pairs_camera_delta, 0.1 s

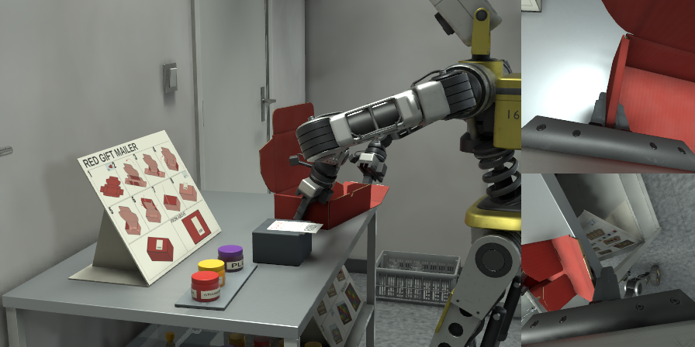R 318 69 2288, -31 90 -31, 46 43 78, 0. L 106 115 1966, -39 80 45, 56 -18 81, 9. Base. Camera 1355, -2 -98 -20

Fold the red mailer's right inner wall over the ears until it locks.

R: position x=-15 y=-18 z=-25 rotation rx=-3.1 ry=-0.3 rz=+2.1 | L: position x=+0 y=+6 z=+1 rotation rx=+0.3 ry=-0.2 rz=+0.6 grip=-9 | base forward=+0 left=+0 turn_left=+0.0
